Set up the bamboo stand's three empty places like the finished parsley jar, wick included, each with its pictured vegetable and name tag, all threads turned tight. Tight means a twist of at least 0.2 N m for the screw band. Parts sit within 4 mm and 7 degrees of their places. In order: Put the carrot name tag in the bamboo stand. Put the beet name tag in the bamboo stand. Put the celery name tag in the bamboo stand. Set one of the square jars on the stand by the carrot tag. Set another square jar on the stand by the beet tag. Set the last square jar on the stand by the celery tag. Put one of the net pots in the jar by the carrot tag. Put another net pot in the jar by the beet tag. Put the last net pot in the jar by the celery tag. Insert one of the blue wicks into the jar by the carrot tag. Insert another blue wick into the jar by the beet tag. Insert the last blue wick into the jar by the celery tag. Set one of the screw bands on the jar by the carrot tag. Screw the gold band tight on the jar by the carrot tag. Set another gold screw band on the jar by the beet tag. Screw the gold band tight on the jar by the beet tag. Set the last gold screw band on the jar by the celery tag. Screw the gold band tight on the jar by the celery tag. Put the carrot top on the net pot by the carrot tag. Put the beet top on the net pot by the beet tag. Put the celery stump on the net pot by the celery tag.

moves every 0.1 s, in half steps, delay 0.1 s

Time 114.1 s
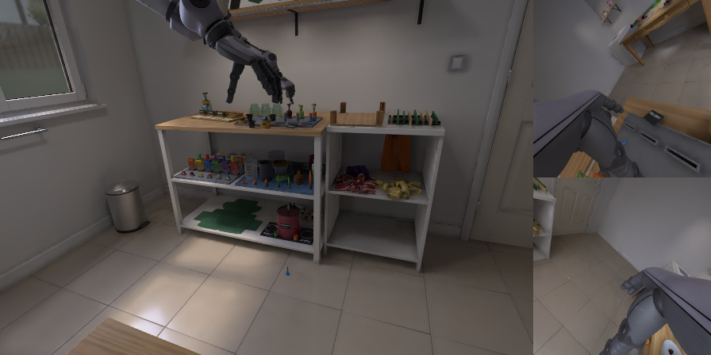C522 R496521430500600500598500479096t515488623i526605624m505606625r484606622l460602603e402433445 L531557671523597505441510580071t515512623i526397625m505456574r489460566l473463560e447457693

L536544477526480449500
L527542473533476450500
L518538469537474454500e471566389
L507532461542472459500e477558384
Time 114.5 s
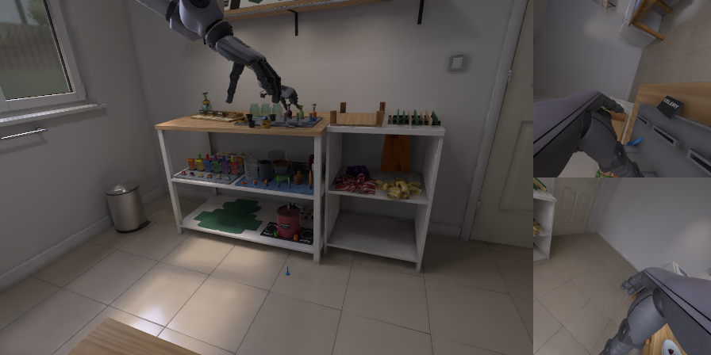C522 R496521430500600500598500479096t515488623i526605624m505606625r484606622l460602603e402433445 L539565667552581528434517573071t515512623i526397625m505456574r489460566l473463560e440471676

L498526456544470467500
L489520447542472477500
L484512446538474483500
L481506449535476489500
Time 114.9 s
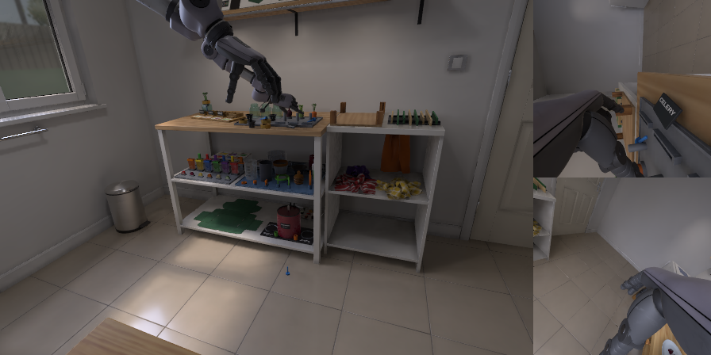C522 R496521430500600500598500479096t515488623i526605624m505606625r484606622l460602603e402433445 L538569659558556559424512564071t515512623i526397625m505456574r489460566l473463560e436482652

L482502455528480493500
L487498466519486497500
L492498479511492499500
L498500492
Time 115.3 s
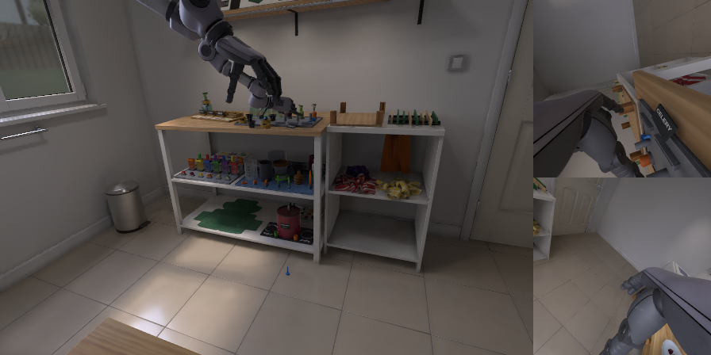C522 R496521430500600500598500479096t515488623i526605624m505606625r484606622l460602603e402433445 L535568650551541575416504555071t515512623i526397625m505456574r489460566l473463560e436485635

L501500497
L500500500500500500500
hold
Lt500499500i500501500
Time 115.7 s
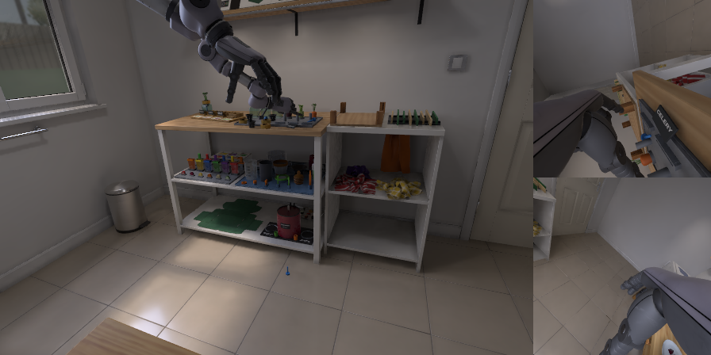C522 R496521430500600500598500479096t515488623i526605624m505606625r484606622l460602603e402433445 L535568650551541575416504555071t515512623i526397625m505456574r489460566l473463560e436485634

L500504500t500496501i499505500
L500510500t500492501i499507500
L500514500t500490501i499507499
L499516498t500490500
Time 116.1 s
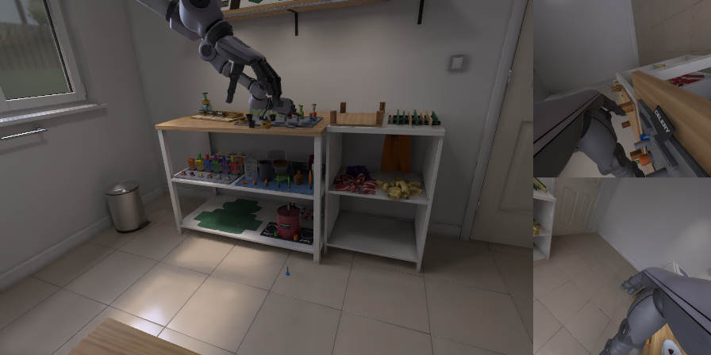C522 R496521430500600500598500479096t515488623i526605624m505606625r484606622l460602603e402433445 L535570650551541575416504555057t515504624i525407626m505456574r489460566l473463560e437486633

L497516499t500490497i499506497
L499514498t500490492i499507493
L500514500
L500514500t500496493i500504493
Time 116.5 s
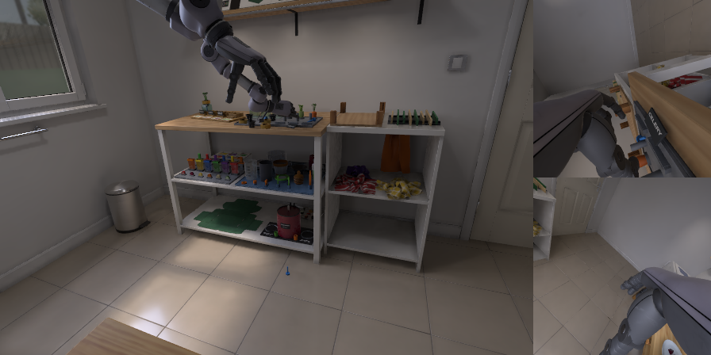C522 R496521430500600500598500479096t515488623i526605624m505606625r484606622l460602603e402433445 L534573650551541575416504555040t515491618i524416620m505456574r489460566l473463560e440487632

L498516501t500496493i500504493
L497516499t500498500i500501500
L499516498502500499500t500495499i499504499m500500498r500500498l500500498
L500514500t500499500i500500499m500501500r500500501l500499500
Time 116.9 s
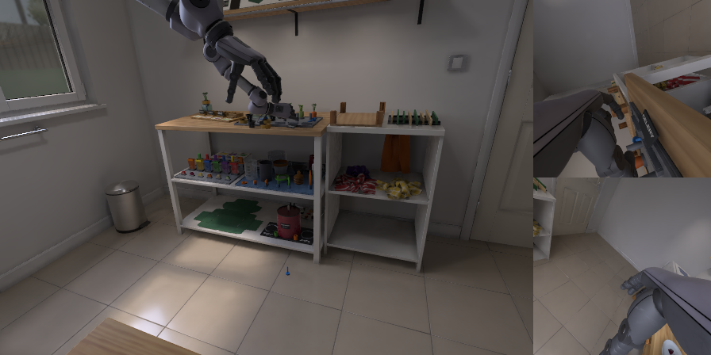C522 R496521430500600500598500479096t515488623i526605624m505606625r484606622l460602603e402433445 L534576650551541575416504555035t515488614i524419616m505456574r489460566l473463560e442487630

L500514500t500497498i500503498m500500499r500500499l500500499
L498516501t500497499i500503499m500500497r500500497l500500498
L499516498m500500497r500500497
L499514498m500500497r500500497l500500498
